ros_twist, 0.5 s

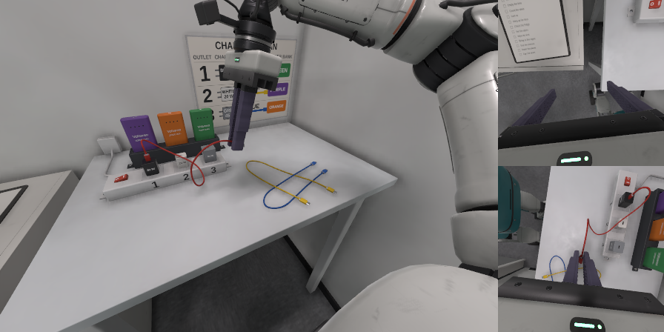R 440 -197 129, 2 22 -97, 100 -8 0, 11. L 400 281 135, 0 0 -100, 0 -100 0, 128. Base. Head -32 34. Camera 145 -47 290, 70 -44 -56, -53 -85 0

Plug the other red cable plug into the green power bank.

right_twist: {linear: {x: 0.161, y: -0.005, z: 0.116}, angular: {x: 0.79, y: -0.21, z: -0.63}}
right_gripper: {position: 0.000}
left_twist: {linear: {x: 0.000, y: 0.000, z: 0.000}, angular: {x: 0.00, y: 0.00, z: 0.00}}
left_gripper: {position: 0.128}
cmd_vel: {linear: {x: 0.000, y: 0.000}, angular: {z: 0.000}}
head: {pan: 0.00, tilt: 0.00}
